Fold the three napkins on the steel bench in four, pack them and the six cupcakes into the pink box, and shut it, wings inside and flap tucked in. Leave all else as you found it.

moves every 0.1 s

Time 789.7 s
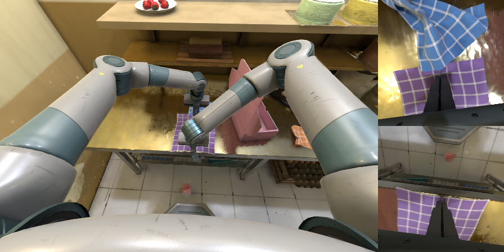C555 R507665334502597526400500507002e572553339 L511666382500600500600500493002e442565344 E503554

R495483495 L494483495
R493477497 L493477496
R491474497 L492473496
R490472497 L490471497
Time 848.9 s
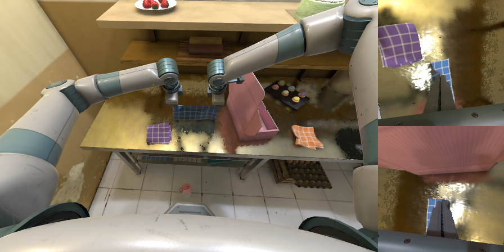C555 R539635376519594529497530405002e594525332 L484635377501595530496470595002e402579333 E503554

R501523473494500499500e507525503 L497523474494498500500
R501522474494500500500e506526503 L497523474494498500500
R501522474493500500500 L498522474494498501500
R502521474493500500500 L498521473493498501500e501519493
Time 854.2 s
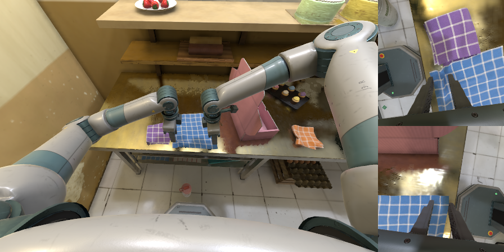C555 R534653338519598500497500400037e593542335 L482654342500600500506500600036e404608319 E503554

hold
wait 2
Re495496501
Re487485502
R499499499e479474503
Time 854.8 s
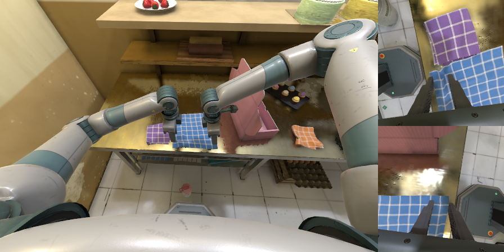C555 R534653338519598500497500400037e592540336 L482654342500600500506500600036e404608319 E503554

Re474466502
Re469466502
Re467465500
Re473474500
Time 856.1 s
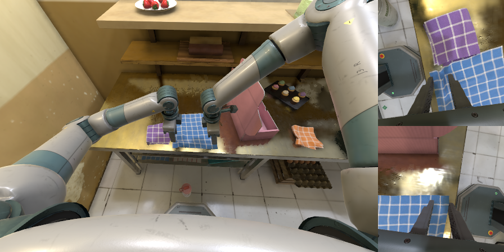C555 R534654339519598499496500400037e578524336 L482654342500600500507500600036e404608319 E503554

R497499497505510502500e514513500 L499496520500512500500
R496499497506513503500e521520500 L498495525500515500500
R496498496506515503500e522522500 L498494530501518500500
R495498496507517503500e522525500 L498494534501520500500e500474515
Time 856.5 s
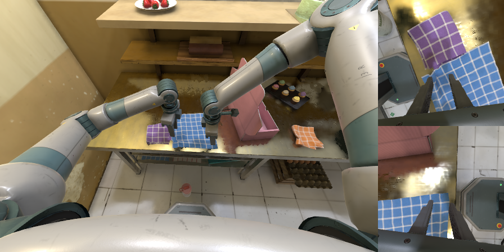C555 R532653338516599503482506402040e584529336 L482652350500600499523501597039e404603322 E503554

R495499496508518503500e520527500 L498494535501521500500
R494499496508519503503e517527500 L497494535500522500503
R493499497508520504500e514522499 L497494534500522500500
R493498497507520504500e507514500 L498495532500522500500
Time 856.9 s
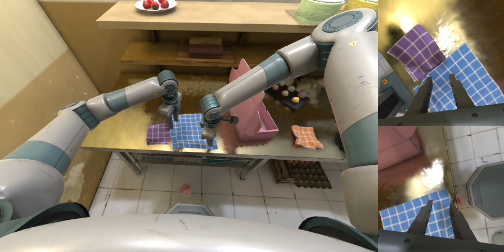C555 R530653337514599508461513409043e590538336 L481652362500600499547501588042e405595327 E503554

R492499497507519504500 L499496528501521500500
R492498498506518504500 L500496524501520500500
R491500498505518505500 L502499519501519500500
R490500500504518506500 L504500516501518500500
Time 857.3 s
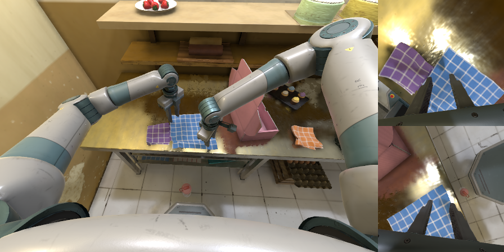C555 R528654336512598513441517421043e591541336 L480651371499600500567501575042e407591330 E503554

R488502501504519507500 L509502514500518500500
R487503502504519507500 L513504513500518500500
R485504502505520507500 L517505512500519500500
R484504502505520507500 L519507511501519500500
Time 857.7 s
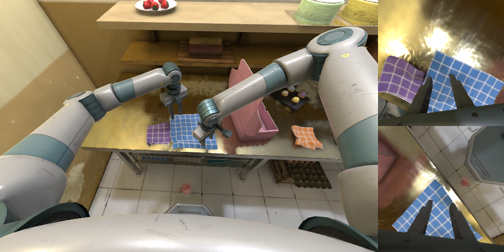C555 R523655337507599515424515437043e591546336 L484653376499600499581501559042e412590332 E503554

R482505502504521508500e498517501 L522507511501519499500
R481505502504520508500 L523508510501519499500
R482506503504520508500 L524508509500518500500
R482505503504519508500 L524508509500517500500
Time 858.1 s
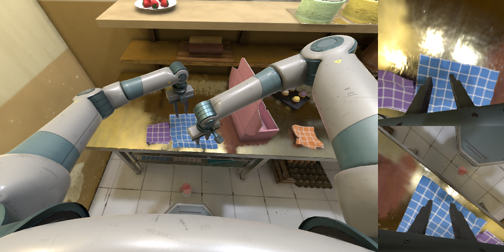C555 R517655338503598519410510458043e590550336 L491654380500600500592500539042e420588335 E503554

R483506503504518508500 L524508508500516500500
R484505502504516507500 L523508506501515500500
R486505502504514506500 L520507505501513500500
R487504502503512505500e495511501 L518506505501511500500
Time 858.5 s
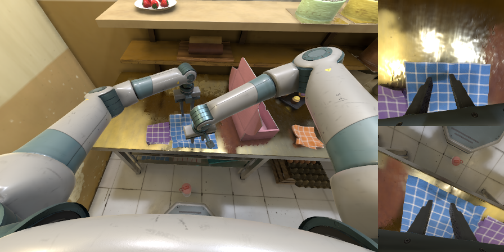C555 R511657339498597523403504477043e588556336 L499657383499600500598501522042e428588337 E503554

R490503501502510504500 L514505504500509500500
R493501501502508503500 L510503503500507500500
R496500500 L506501501
hold
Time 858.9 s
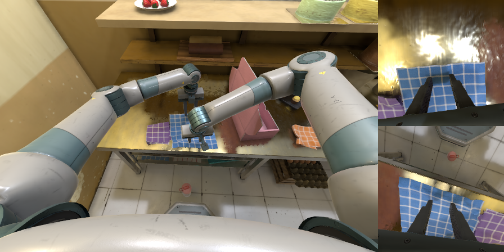C555 R509658340497597525401500487043e587559337 L503659384499600499599501513042e433588337 E503554

hold
hold
R499503499 L500502499
R499507499 L500506499
R500511499 L500511499
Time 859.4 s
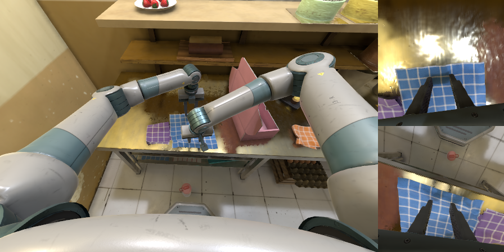C555 R508659340497597525401500487043e587560337 L503659385499600500599501513042e433588337 E503554

R500513499 L499513499
R500513499 L499514499
R499512499 L500512498
R499510499 L500510498
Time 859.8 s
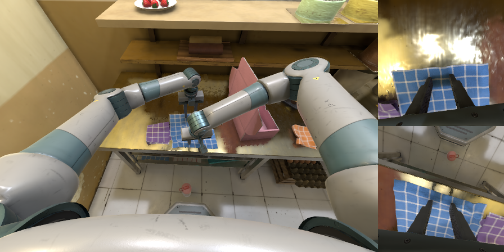C555 R508663340497597525401500487043e586563336 L503664384499600499599501513042e434590336 E503554

R500507499 L500507499
R500505499 L500505499
R500503499 L500503499
R500502499 L500502499
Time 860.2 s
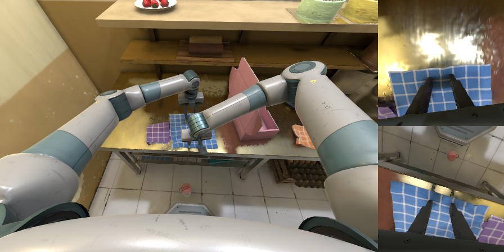C555 R508666340497597526401500487043e586565336 L503666384499600500599501513042e434591336 E503554

hold
hold
L500501499500500500500
R500502499500500500494 L499501499500500500494
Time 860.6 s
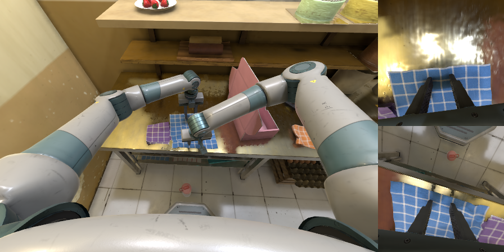C555 R508666340497597526401500487043e586565336 L503666385500600500599500512042e434592336 E503554

R500502498
L499501498
hold
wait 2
R501502498500500500495 L500501498500500500495
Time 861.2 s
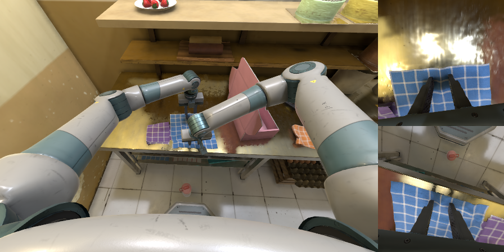C555 R508666340497597526401500487037e586565336 L503666385500600500599500512036e434592336 E503554

hold
R501501498
hold
R500501498499500500494 L499501498500500500494
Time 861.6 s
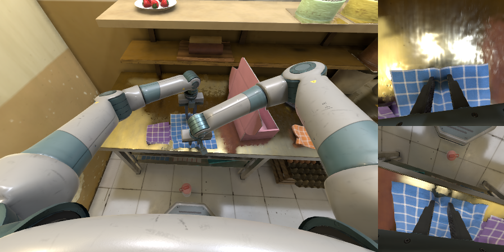C555 R508666340497597526401500487032e586565336 L503666385500600500599500512032e434592336 E503554

R500501498
R500501498
hold
R500501498500500500495 L500501498499500500495
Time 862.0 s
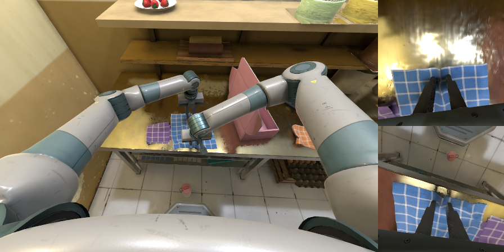C555 R508666340497597525401500487026e586565336 L503666384500600500599500512026e433592336 E503554

hold
R500501498500500500494 L500501497500500500494
R501501497
R501501497500500500495 L499501497500500500495
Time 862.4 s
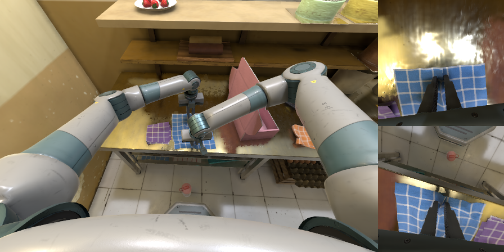C555 R508666340496597525401500487015e586566336 L503666384500600500599500512015e433592336 E503554

hold
hold
R500501498 L500501498
R500501498500500500496 L500501497500500500496
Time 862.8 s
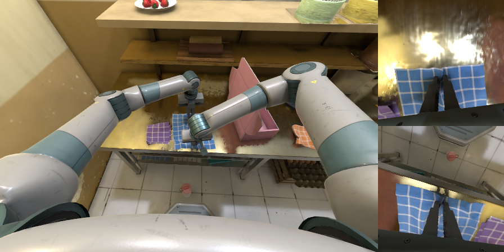C555 R508666339496597526401500487004e587566336 L503666384500600500599500512004e433592336 E503554

hold
R500501498500500500504 L500501497500500500504
hold
R500501498500500500495 L499501498500500500495
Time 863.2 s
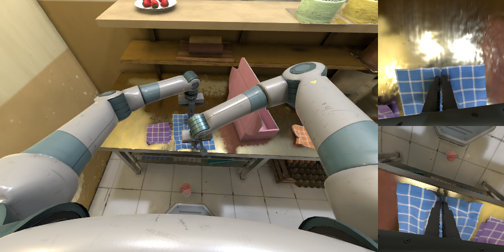C555 R508666339496597526401500487006e587566336 L504666383500600500599500512004e433592336 E503554

hold
L499501498
hold
R501501498
hold
L499501497
R500501498
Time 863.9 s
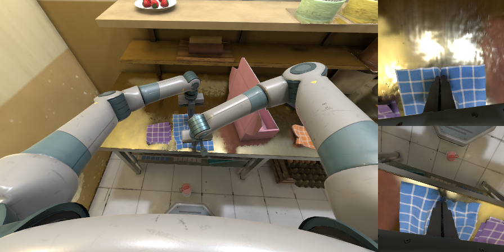C555 R508666339496597526401499487002e587566336 L504666383500600501599500512002e433592336 E503554

hold
hold
R501495498 L500495499
R501489498e500489501 L501489499
R501480499 L502480499
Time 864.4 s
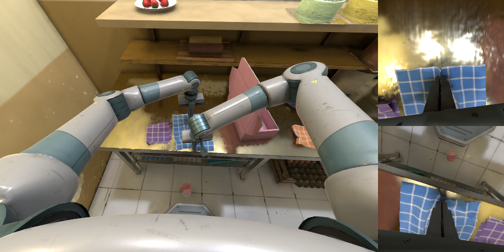C555 R509665338496597526401500487002e587565336 L504666383500600500599500512002e432592336 E503554

R500475499 L503474499
R501472499 L504471499
R502471499 L506471500
R504470499500501500500 L509471500499501501500
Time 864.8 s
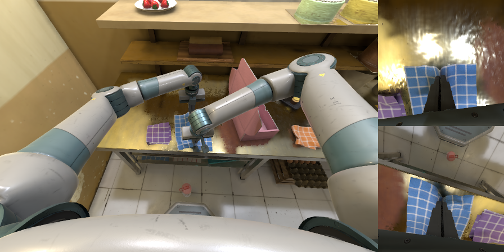C555 R509657338496597526401500487002e588559337 L505658383500600500599500512002e433588337 E503554

R507471499499502499500 L513470500499502500500
R511470499498504499500e512477498 L518469499500503500500
R515468499498505500500e516474497 L522468499500505500500
R519468498498506500500 L526467498500506500500
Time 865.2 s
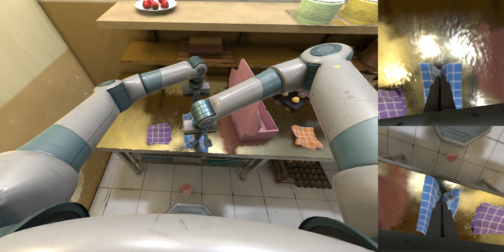C555 R512648338498597524400500491002e592552336 L510648383500600500600500509002e437583339 E503554

R522469497498507500500 L528469498500507500500
R522471498498507500500 L529470499500507500500
R520473498497507499500 L527473499500507500500
R517478498498506499500 L522477499500505500500
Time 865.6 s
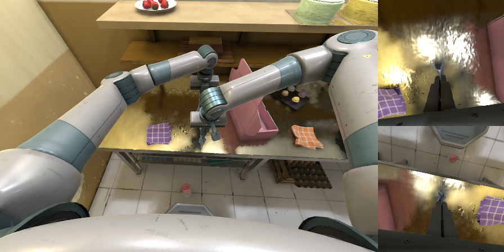C555 R519637338499598522400499499002e599544333 L519638383500600499600500501002e446576342 E503554

R512483499498504499500 L517482498501504500500
R507490499 L509489499
hold
hold
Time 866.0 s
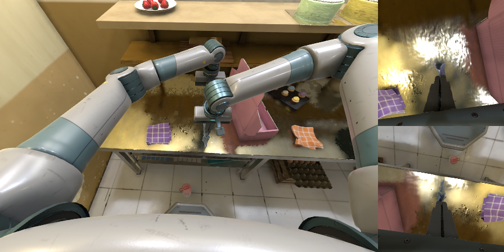C555 R523633338501598520400500502002e602541332 L524634383499600500600501498002e450573342 E503554

R499499499 L499499499
hold
hold
hold
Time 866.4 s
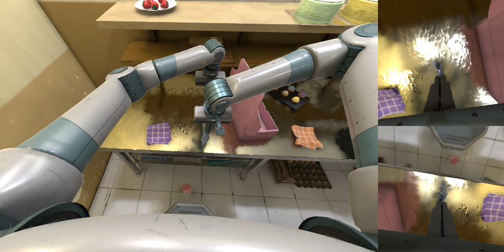C555 R523633338501598520400500502002e602541332 L524634383500600500600500498002e450573342 E503554

hold
hold
hold
hold
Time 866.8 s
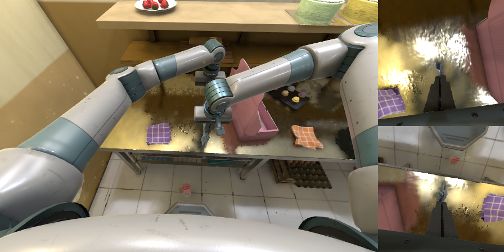C555 R523633338501598520400500502002e602541332 L524634383500600500600500498002e450573342 E503554

hold
hold
hold
hold
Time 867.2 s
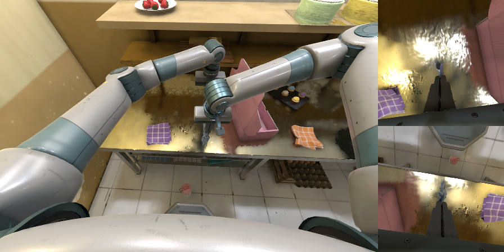C555 R523633338501598520400500502002e602541332 L524634383500600500600500498002e450573342 E503554

hold
hold
R497503499500501496500 L497503499500500495500
R494508499500501491500 L494508499499500491500
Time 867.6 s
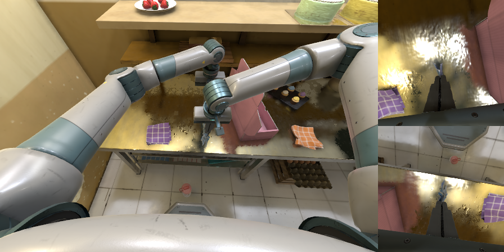C555 R522634338502598520400502503002e601541332 L524634383502600500600498498002e449573342 E503554

R490513499500500487500e454500515 L490512500499500486500
R487514500500500485500 L487514500499501485500
R486513500500500486500 L486513500500500485500
R485511499500500487500 L485512500500500487500
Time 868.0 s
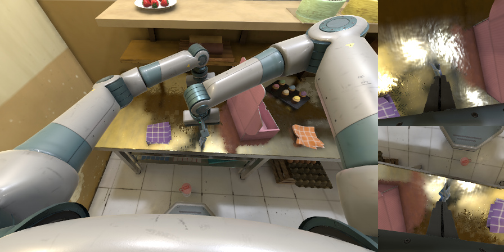C555 R519637338518596520402518503002e586539337 L520637383518598500598482498002e438580340 E503554

R484511499500500489500 L484510499500500489500
R481510499500500490500 L482510499500500490500
R479509500500500491500 L479509499499500491500
R478509500500500492500 L477509500499500491500
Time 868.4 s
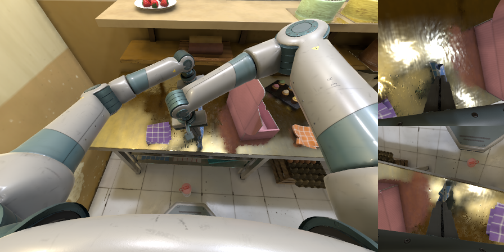C555 R512641338530593520405530503002e570542339 L514641384530596499595470498002e425586337 E503554

R477509500500500493500 L476509500499500493500
R477510499500500494500 L477509500500500494500
R478510500 L479510499500500496500
R480510499500500497500 L480510499500500497500
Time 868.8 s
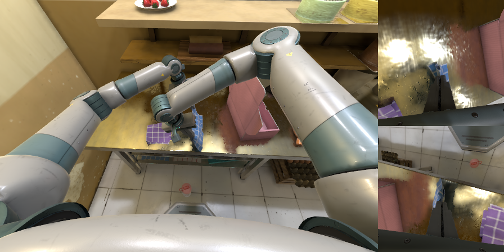C555 R505644338536591519407536503002e557546340 L506645384536593499593464498002e416590333 E503554

R481511500 L481511499500500498500
R482511500 L481511500
R482512500 L481512500
R483513499e481510497 L482513500e493504495
